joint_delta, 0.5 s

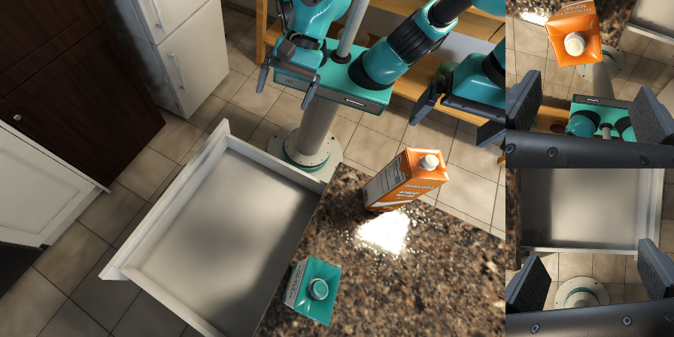R joints -32 17 122 -65 41 70, 560 -72 1143, 55 -7 -83, 8 -99 14, 94. L joints -20 20 86 -19 82 24, 584 221 1227, 0 0 -100, 0 -100 0, 94. Camera 931 27 1549, -39 -19 -90, -41 91 -1

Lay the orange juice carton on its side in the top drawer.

R459526581153479853500 L500500500500500500500
